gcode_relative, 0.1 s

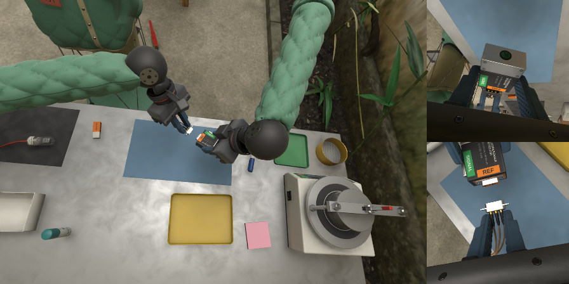R 597 384 128, 29 39 -87, 81 -59 1, 17. L 653 464 141, -29 -41 -87, 81 -59 0, 50. Camera 852 374 693, -33 16 -93, 7 99 14

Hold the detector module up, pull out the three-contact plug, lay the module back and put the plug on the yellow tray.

T1 G91 G1 X-5.6 Y-0.8 Z3.1 A-0.1 B0.3 C-0.5 S0.0
T2 G91 G1 X0.1 Y0.3 Z-4.2 A0.0 B0.0 C0.0 S39.9
